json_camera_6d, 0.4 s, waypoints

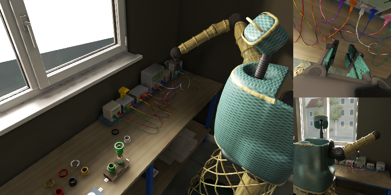R 220 -162 1796, -4 79 61, 62 -46 64, 30. Camera 1162, 1 -81 -59
{"arm": {"position": [0.220, -0.162, 1.796], "rotation": [-0.787, -0.399, 0.470, 0.616, -0.464, 0.637], "gripper": 0.030}}

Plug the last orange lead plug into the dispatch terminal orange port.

{"arm": {"position": [0.240, -0.173, 1.767], "rotation": [-0.788, -0.370, 0.491, 0.615, -0.465, 0.637], "gripper": 0.030}}
